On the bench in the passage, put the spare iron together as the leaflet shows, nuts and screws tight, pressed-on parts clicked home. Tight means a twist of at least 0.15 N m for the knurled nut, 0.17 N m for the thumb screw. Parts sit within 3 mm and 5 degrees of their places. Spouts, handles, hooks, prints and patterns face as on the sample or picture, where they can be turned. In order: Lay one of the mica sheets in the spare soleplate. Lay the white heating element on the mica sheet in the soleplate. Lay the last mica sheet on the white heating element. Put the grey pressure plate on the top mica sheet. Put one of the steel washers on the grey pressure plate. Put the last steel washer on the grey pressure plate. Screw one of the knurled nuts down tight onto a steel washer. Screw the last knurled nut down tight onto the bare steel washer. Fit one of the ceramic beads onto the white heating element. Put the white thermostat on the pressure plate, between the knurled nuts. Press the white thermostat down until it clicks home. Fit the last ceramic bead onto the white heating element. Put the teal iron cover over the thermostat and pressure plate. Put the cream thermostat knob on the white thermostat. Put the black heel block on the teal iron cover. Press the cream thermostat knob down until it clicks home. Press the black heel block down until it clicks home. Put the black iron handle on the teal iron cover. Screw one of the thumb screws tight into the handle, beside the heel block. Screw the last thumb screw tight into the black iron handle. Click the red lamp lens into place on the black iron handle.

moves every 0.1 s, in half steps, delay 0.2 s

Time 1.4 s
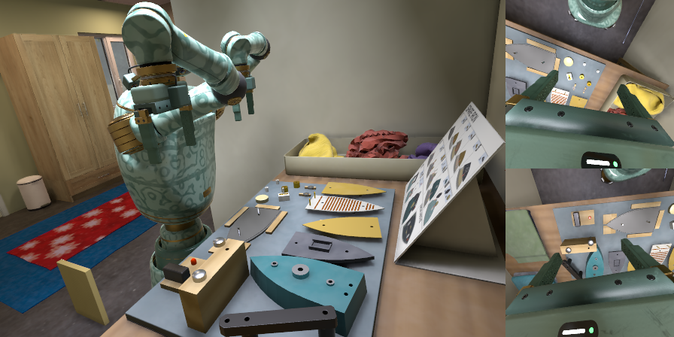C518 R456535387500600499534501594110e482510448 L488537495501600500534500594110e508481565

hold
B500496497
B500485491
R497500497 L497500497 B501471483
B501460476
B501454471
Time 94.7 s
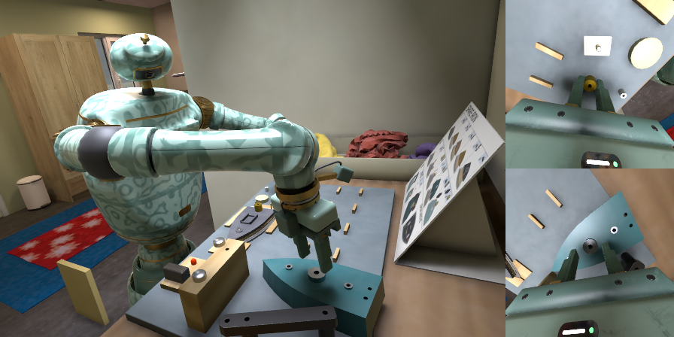C518 R516585358515598509553500415044e436526365 L514601481501600499403501522022e513563553

L466420445500470500500
L454434422500456500500
L447456406500446500500
L441474398500440500500e507458386
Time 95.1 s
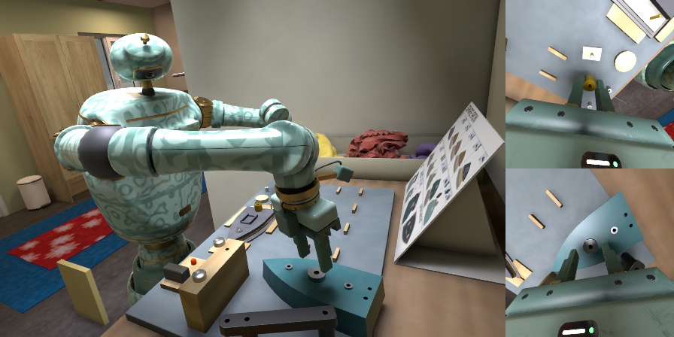C518 R516585358515599509553500415044e436526365 L510587475501600499401501510022e519551545

L440488395499440502500
L439500393497438501500
L439506393498438499500
L438514395498440499500
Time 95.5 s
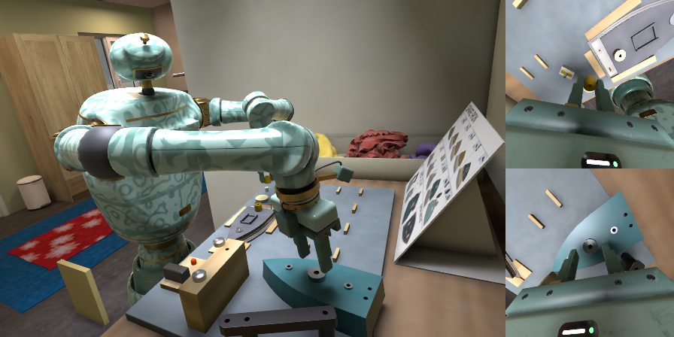C518 R516585358515598509553500415044e436526365 L498581454501600500405501468022e521540521

L440520395496440499500
L443526399496442501500
L448532409497450501500
L463534438497464501500
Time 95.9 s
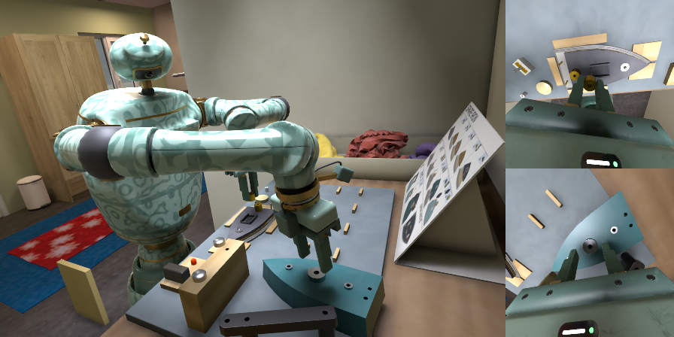C518 R516585358515598509553500415044e436526365 L485584431501600501430501429022e513535497

L480532467496480499500
L492520487498492499500e491524490
Le495516496
L498500499
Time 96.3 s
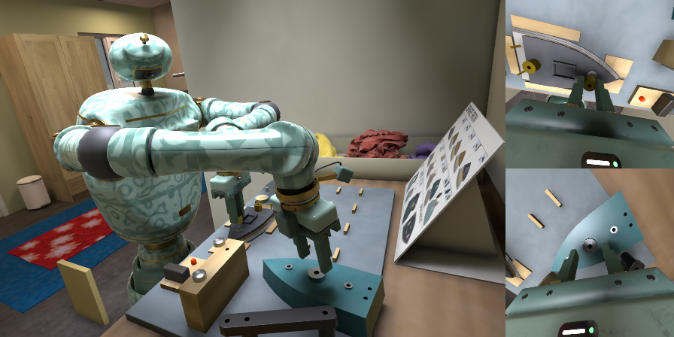C518 R516585357515598509553500415044e436526365 L477591416501600500452500412022e505537483

hold
L499500502
hold
hold
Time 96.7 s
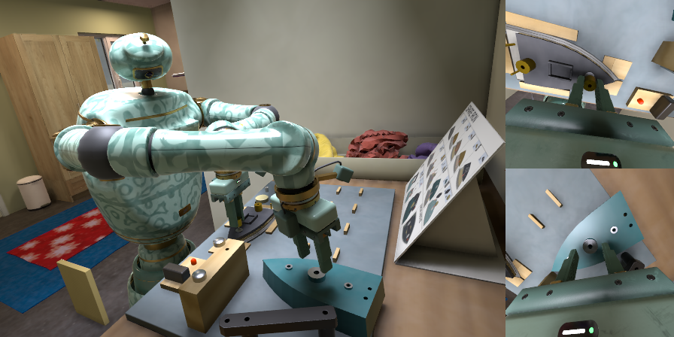C518 R516585358515598509553500415044e436526365 L477592416501600500453500412022e504539483

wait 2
L500502500499500502500
L502504501
L501506503
L499510502
L497512501
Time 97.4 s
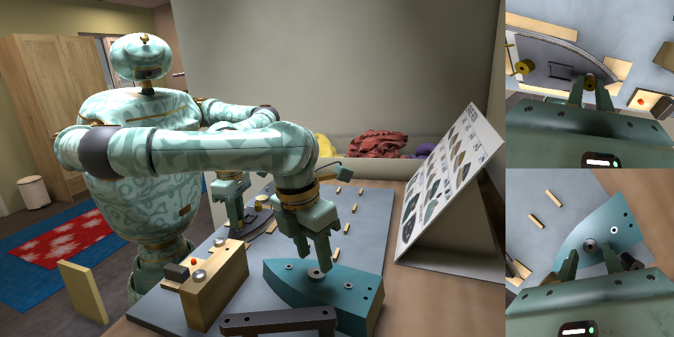C518 R516585358515598509553500415044e436526365 L477593416500600500453500412022e504540483

L498510499
L500506500
hold
hold
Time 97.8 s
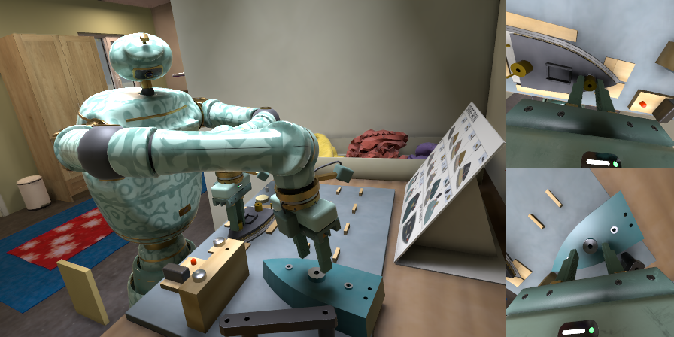C518 R516585358515598509553500415044e436526365 L477595416500600500453500412022e504541483

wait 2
L500504500500544500500
L500502500498590499500
L500502500498606499500
L500502500500606500500
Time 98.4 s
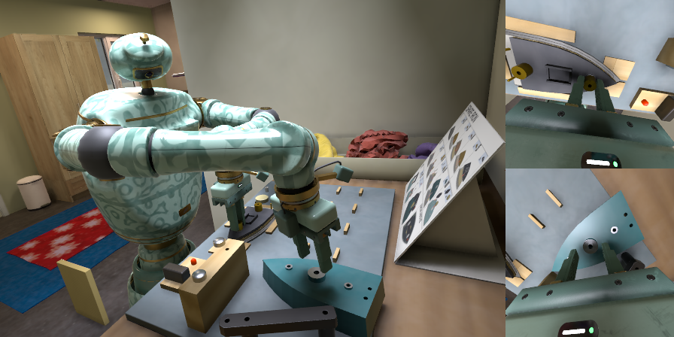C518 R516585358515598509553500415044e436526365 L477595416500600500442500419022e504542483

L500502500500608500500
L498502499498608499500
L498502499498610499500
L498502499500608500500
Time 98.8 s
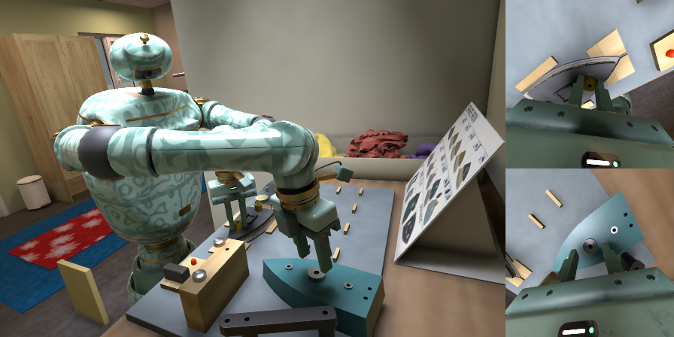C518 R516585358515598509553500415044e436526365 L477595416500600500401500485022e503549483

L498504499500608500500
L496504499500602500500e484538498
L496504499500562500500
L496504499500522500500
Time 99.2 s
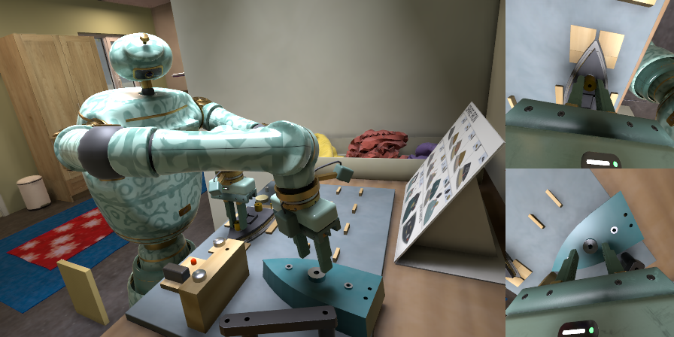C518 R516585358515598509553500415044e436526365 L477595416501600499421501561022e500555483

hold
hold
hold
L496504499499502502515
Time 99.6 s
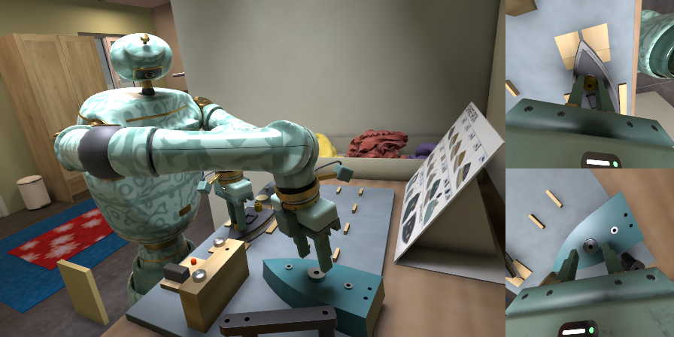C518 R516585358515598509553500415044e436526365 L478595416501600499441501581022e499558483

hold
hold
L499498502
L499496502498474499500
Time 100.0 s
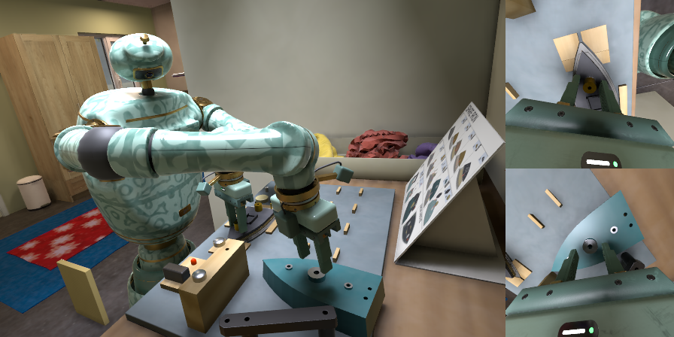C518 R516585357515598509553500415044e436526365 L477595416500600499442500581037e499559483

L499494502501428498500
L502492501501398498500
L500494500500390500500
L499498502499390502500
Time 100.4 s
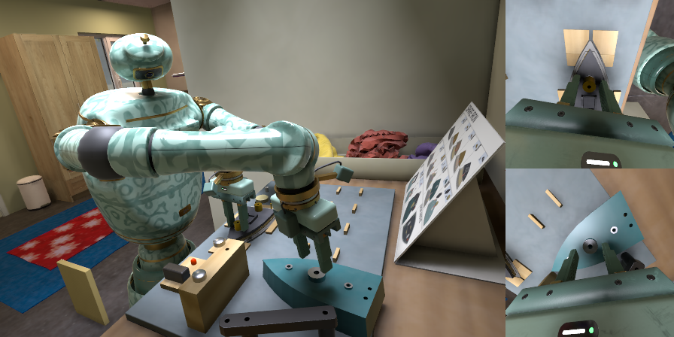C518 R516585358515598509553500415044e436526365 L477595416501600499417501556037e500556483

L499498502500388500500e509474503
L500498500500388500500
L500500500500388500500
L502498501500388500500
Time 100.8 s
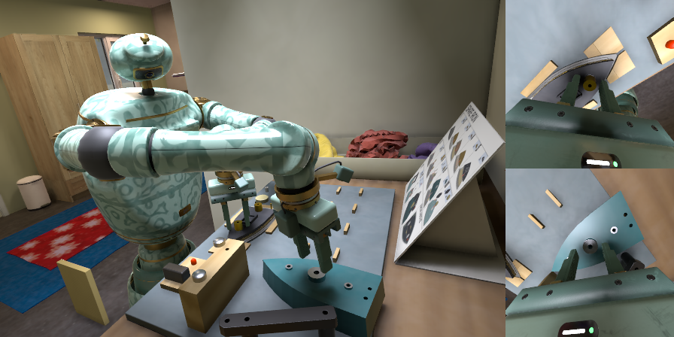C518 R516585358515598509553500415044e436526365 L477594416500600500403500475037e503548483

L500498500500390500500
L499498502500390500500
L498498499500390500500
L498498499500390500500
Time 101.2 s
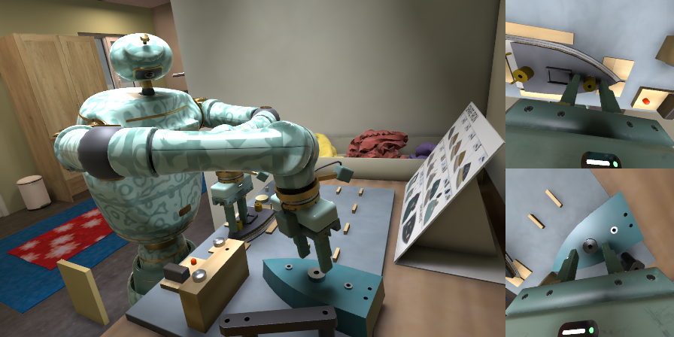C518 R516585358515598509553500415044e436526365 L477594416500600499455500411037e504541483

L498498499500388500500
L500498500500388500500
L500500500500388500500
L500500500500388500500
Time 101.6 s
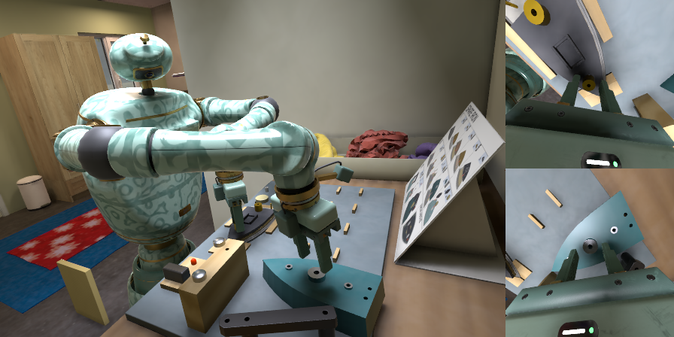C518 R516585358515598509553500415044e436526365 L477594415500600499537499407037e504533483

L500498500500390500500
L499498502499390502500
L499498502499388502500
L500498500500388500500
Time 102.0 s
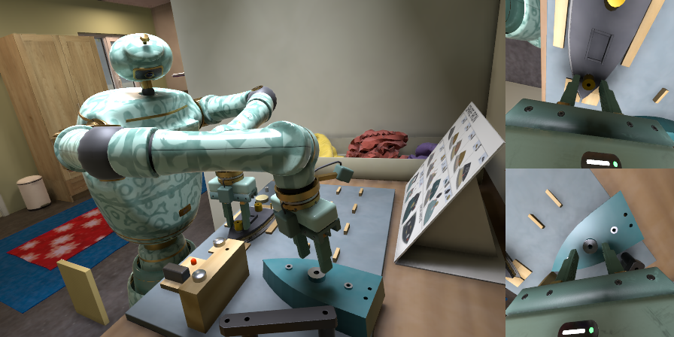C518 R516585358515598509553500415044e436526365 L477594415500600499594499466037e503525482

L502498501500388500500
L502498501500388500500
L499498502499388502500
L499498502499388502500
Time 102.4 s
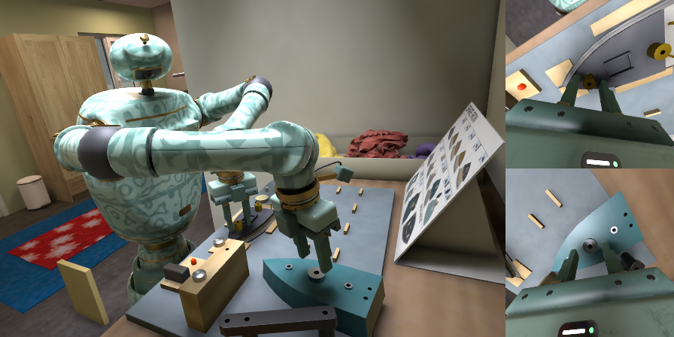C518 R516585358515598509553500415044e436526365 L478594415500600499587500549037e501517481

L499498502500390500500e491484497
L499498502500390500500e496494499
L499498502500388500500
L499498502500414500500
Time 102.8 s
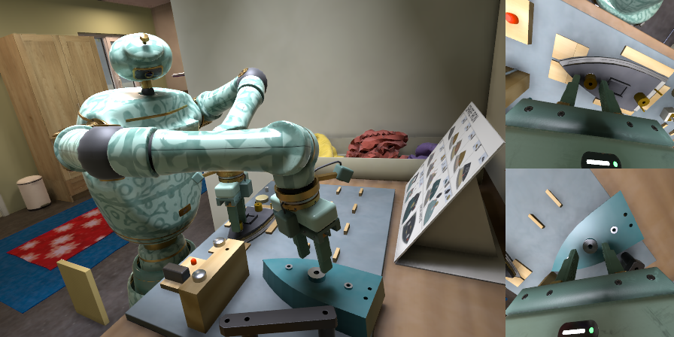C518 R516585358515598509553500415044e436526365 L478594416500600499521501598037e497511480

L500498500500458500500
L500500500500490500476
hold
L500498500498502499500
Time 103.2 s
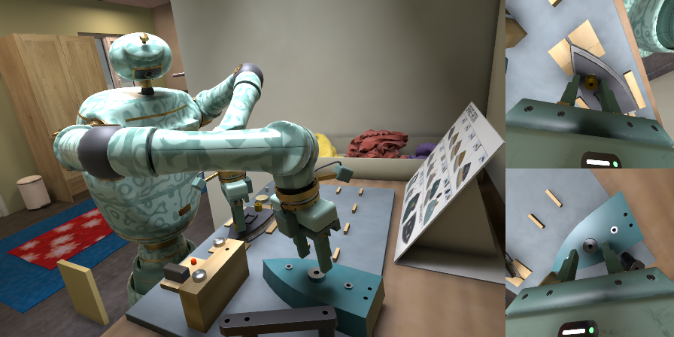C518 R516585358515598509553500415044e436526365 L478594416500600499471501596035e495507479

hold
L501498498498528499500
L501498498498574499500
L501498498498606499490
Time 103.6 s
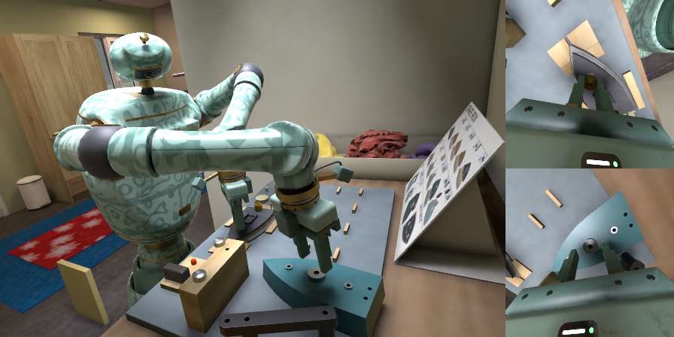C518 R516585358515598509553500415044e436526365 L478594416500600499474501597020e495507479

L501500498498618499500
L501500498498618499500
L501500498498618499500
L500500500500618500500
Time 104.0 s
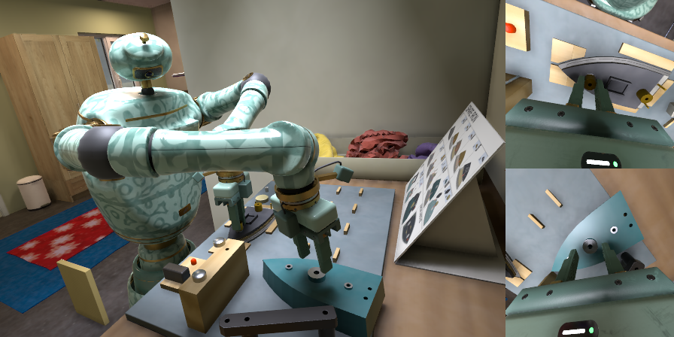C518 R516585357515598509553500415044e436526365 L478594416500600499550501587020e499515480

L500500500500616500500
L500500500498616499500
L500500500500618500500
L501500503500618500500
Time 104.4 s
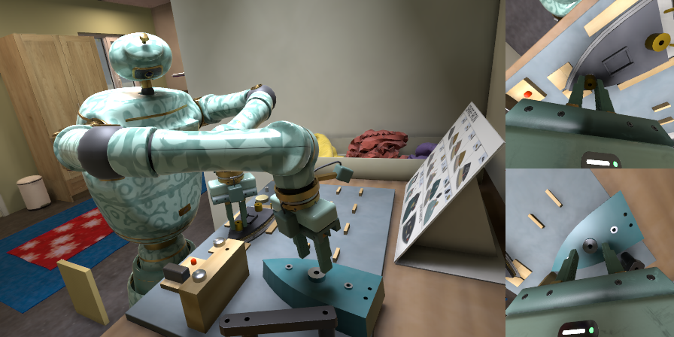C518 R516585357515598509553500415044e436526365 L477594415500600499599500516020e503524482

L501500503500616500500
L501500503500618500500
L501500503500618500500
L502500501500616500500
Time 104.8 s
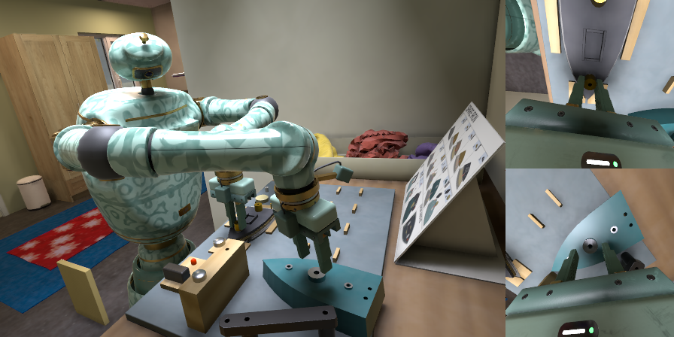C518 R516585357515598509553500415044e436526365 L477594415500600500574500433020e504533483

L504500501500616500500
L504502501500618500500
L504502501500616500500
L504502501500618500500
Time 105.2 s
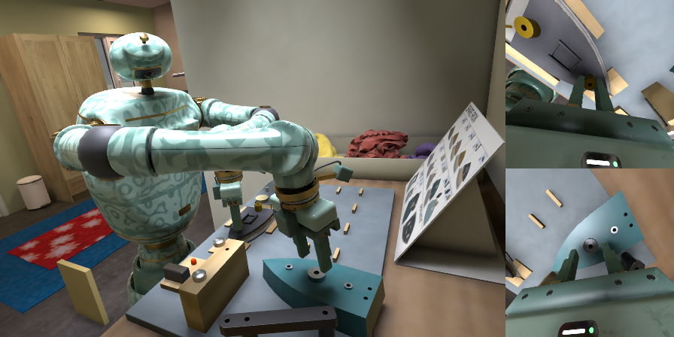C518 R516585358515598509553500415044e436526365 L477594416500600500495500400020e504541483

L504502499500618500500
L503502499500616500500
L503502499500618500500
L503502499500618500500
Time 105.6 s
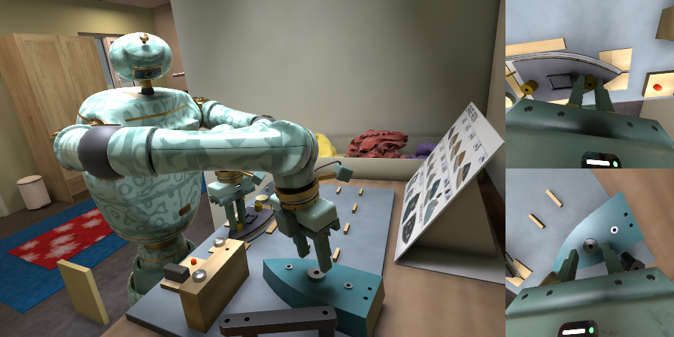C518 R516585358515598509553500415044e436526365 L477594416500600499419500441020e503548484

L503502499500618500500e484540496
L501502498500616500500
L501502498500618500500
L499502497498592499500
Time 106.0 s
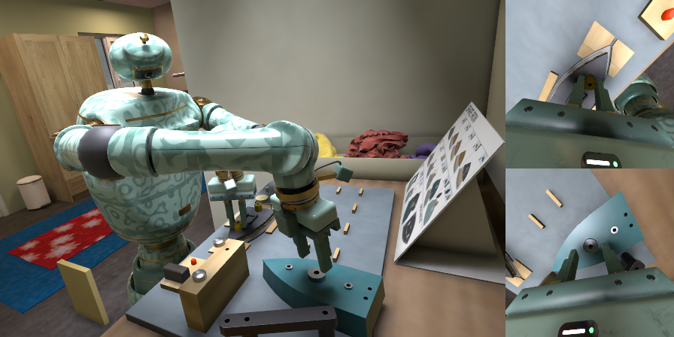C518 R516585358515598509553500415044e436526365 L478594416500600499403500526020e500555484

L499502497498544499500
hold
hold
L499502497500540500500
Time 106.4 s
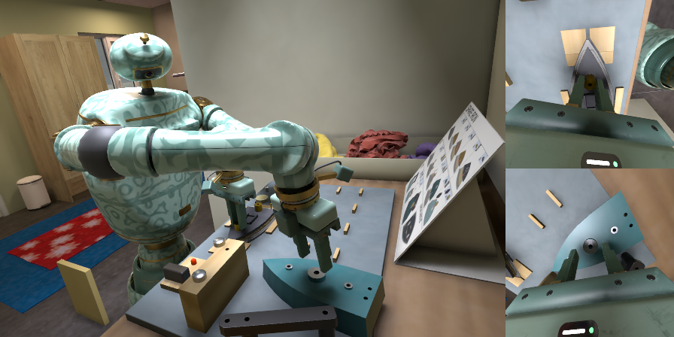C518 R516585358515598509553500415044e436526365 L478594416500600499430501571020e498560483

L499502497500574500500e481528495
L499502497498554499500
L499502497498520499517
hold
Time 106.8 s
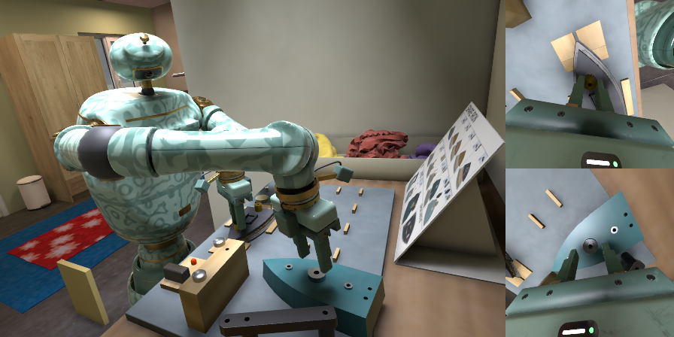C518 R516585358515598509553500415044e436526365 L478594416500600499456501590020e496563483

hold
hold
L497498503500492500500
L497498503500452500500
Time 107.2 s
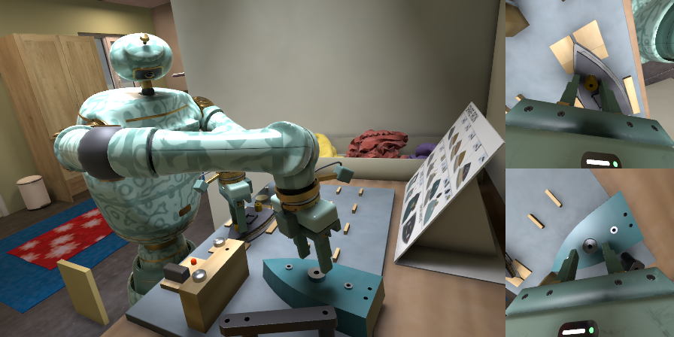C518 R516585357515598509553500415044e436526365 L478595415501600499460501592037e495564482

L497498501500410500500
L498498499500392500500
L500498500500388500500e516472504
L499498502500388500500
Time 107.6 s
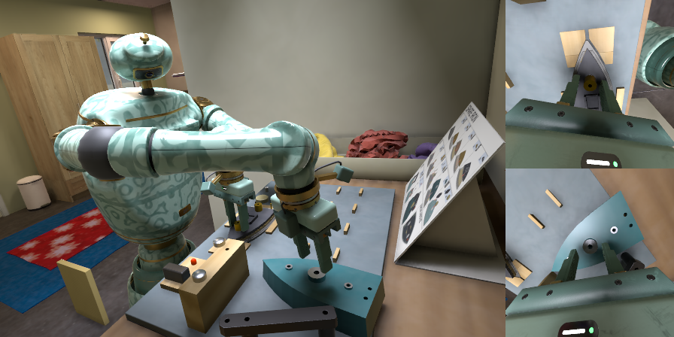C518 R516585358515598509553500415044e436526365 L478595416501600499424501564037e498561483

L499500502500388500500
L497498501498388499500
L497498501498388499500
L498498499499390502500
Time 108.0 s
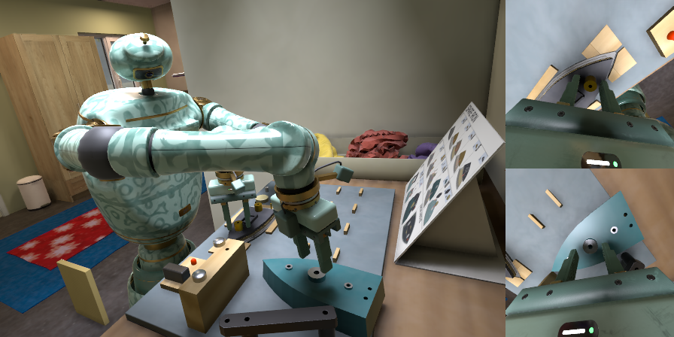C518 R516585358515598509553500415044e436526365 L478595416501600500401501485037e501554483

L500498500499390502500e506474500
L500498500500388500500
L500498500500388500500
L498498499500388500500
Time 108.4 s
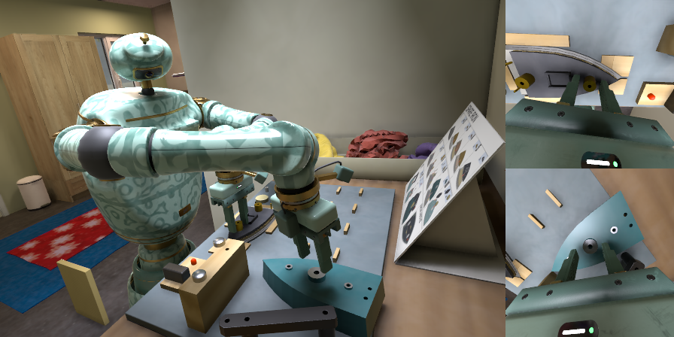C518 R516585358515598509553500415044e436526365 L477595416500600499446500416037e503547483

L497498501500388500500
L500498500500388500500
L500498500500388500500
L500500500499390502500
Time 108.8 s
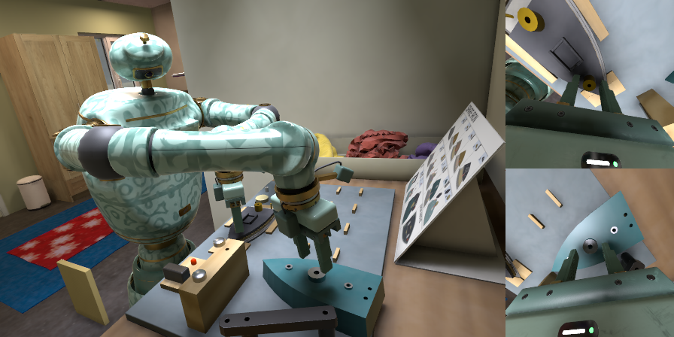C518 R516585358515598509553500415044e436526365 L477595416500600499528499404037e504539483

L500500500499390502500
L500498500500388500500
L499498502500388500500
L499498502500388500500
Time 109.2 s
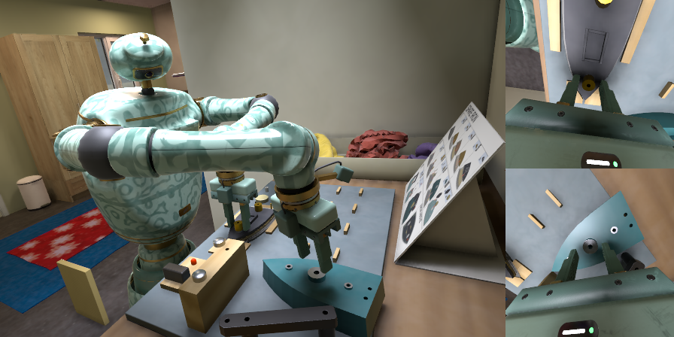C518 R516585358515598509553500415044e436526365 L478595415500600499590500457037e504531483

L500498500500390500500
L500498500500390500500
L499498502499390502500
L499498502499388502500
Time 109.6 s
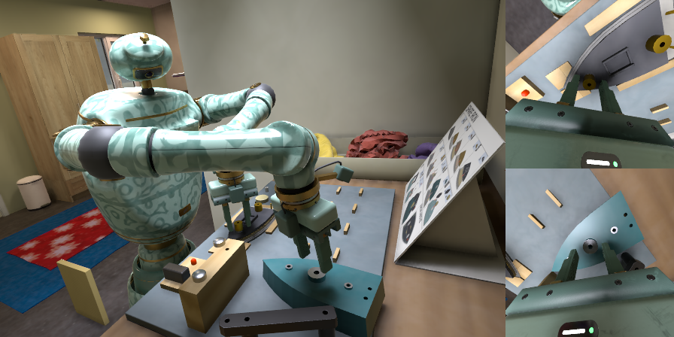C518 R516585358515598509553500415044e436526365 L478595415500600499592500539037e502523482

L500498500500388500500
L500498500500388500500
L499496502498396499500
L499498502500436500500
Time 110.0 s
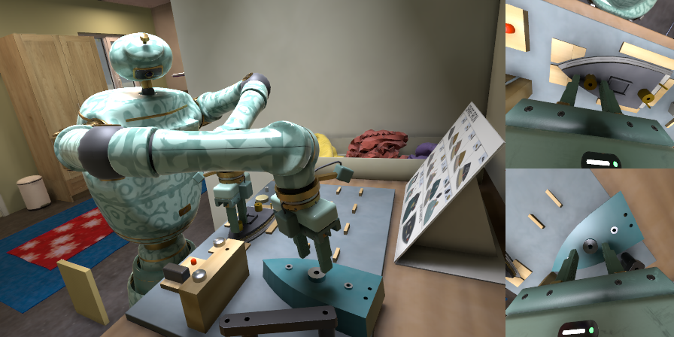C518 R516585358515598509553500415044e436526365 L478595415500600499531501595037e499515480

L499498502500478500476
hold
hold
hold
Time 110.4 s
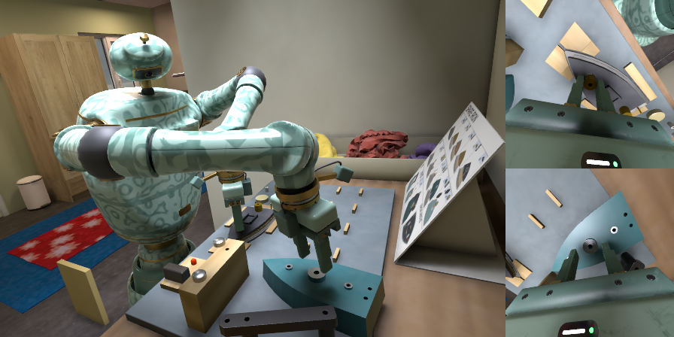C518 R516585358515598509553500415044e436526365 L478595416500600499492501600021e496510479

L501498498498508499500
L499498497500550500500
L499498497500594500500
L499500497500614500500
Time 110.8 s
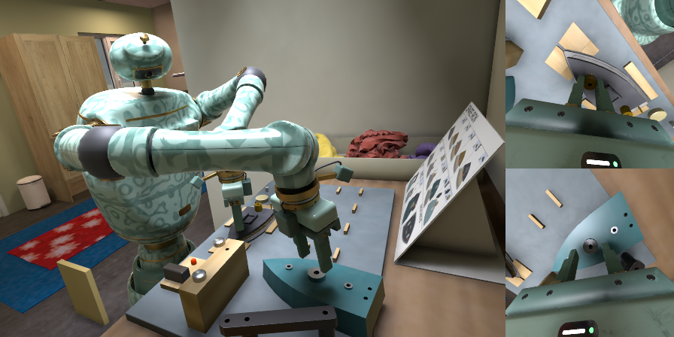C518 R516585358515598509553500415044e436526365 L478595416501600499499501600021e497510479

L498500499500618500500
L498500499500618500500
L500500500500618500500
L499500502500618500500
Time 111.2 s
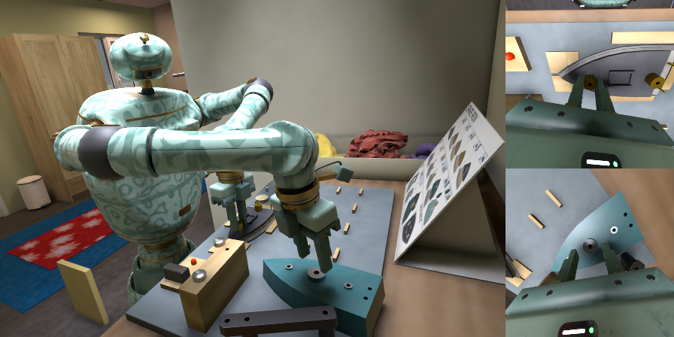C518 R516585358515598509553500415044e436526365 L478595415500600499567501575021e501519481

L499500502500618500500
L499500502500616500500
L501500503500616500500
L501500503500618500500
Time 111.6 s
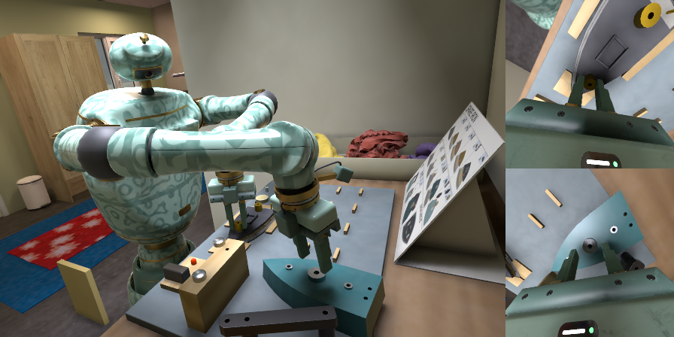C518 R516585357515598509553500415044e436526365 L477595415500600499599500483021e504528482

L501500503500616500500
L503500503501616498500
L504500501500618500500
L504500501500618500500
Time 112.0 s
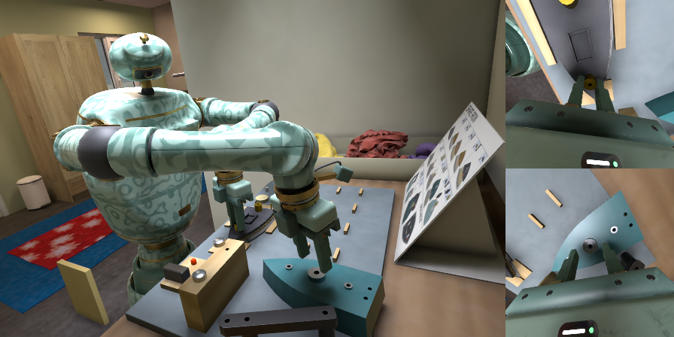C518 R516585358515598509553500415044e436526365 L477595416500600499550500413021e504536483

L504500501499618497500
L504502499500618500500
L504502499500616500500
L504502499498616499500
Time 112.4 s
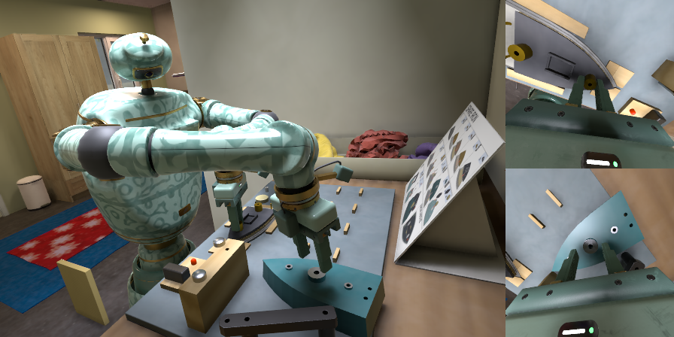C518 R516585358515598509553500415044e436526365 L477595416500600500463500407021e504544483

L504502499498616499500
L503502497498618499500
L503502497498610499500
L501502496498568499500e490528498
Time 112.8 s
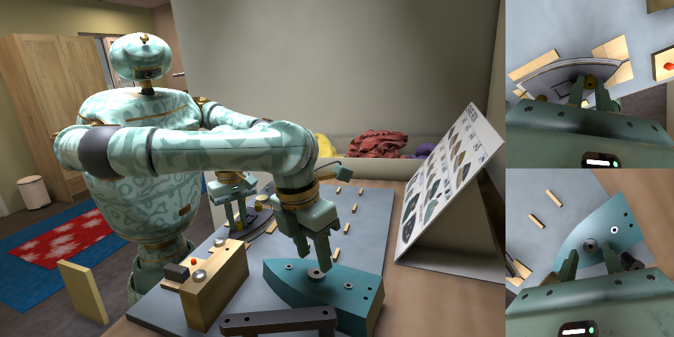C518 R516585358515598509553500415044e436526365 L477595416500600500405500470021e502551484

hold
hold
hold
L501502496498536499500
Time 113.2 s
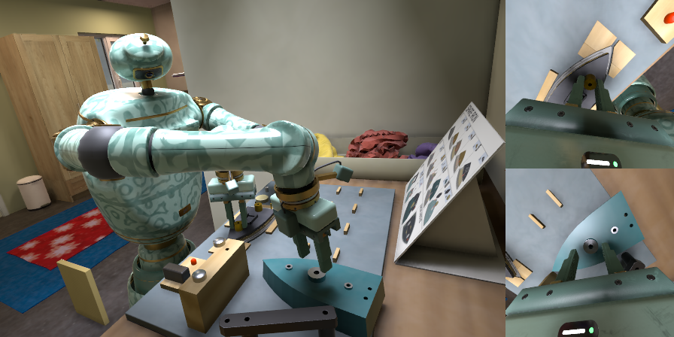C518 R516585358515598509553500415044e436526365 L478595416501600499401501511021e501555483

L501502496498572499500
L499502496498586499500
L499502496500586500500
L499502497500586500500e480532497
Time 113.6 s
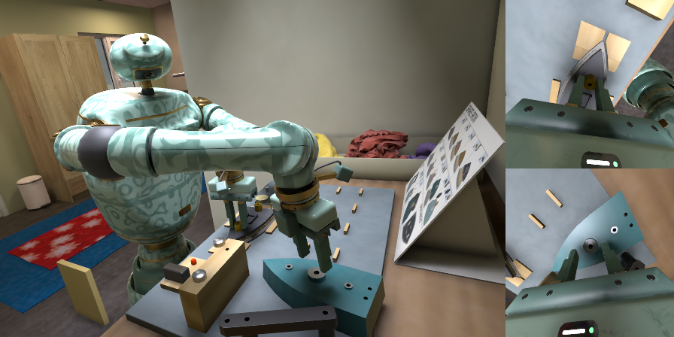C518 R516585358515598509553500415044e436526365 L478595416501600499410501544021e500557483

L497502497500580500500
L497502497500550500500
L497502497500518500515
hold
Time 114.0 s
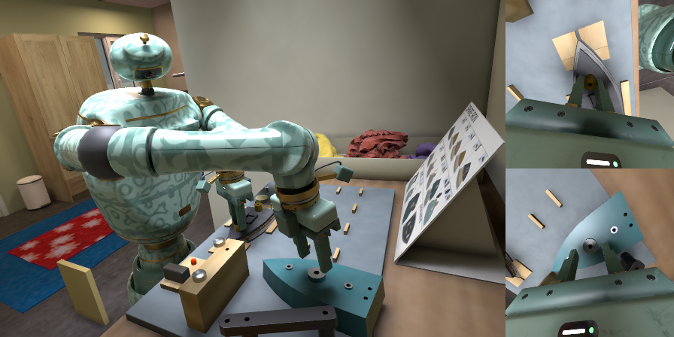C518 R516585358515598509553500415044e436526365 L478595416501600499451501587021e496563483

hold
hold
L497498501500492500500
L497498501500452500500
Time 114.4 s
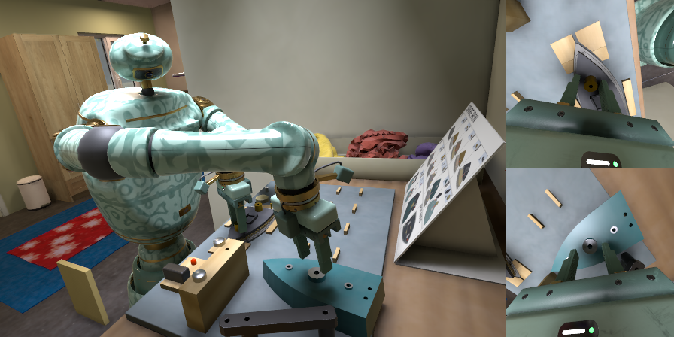C518 R516585357515598509553500415044e436526365 L478595416501600499454501589036e496564482

L499498502498410499500
L499498502498392499500
L499498502499388502500e516472504
L499498502499388502500
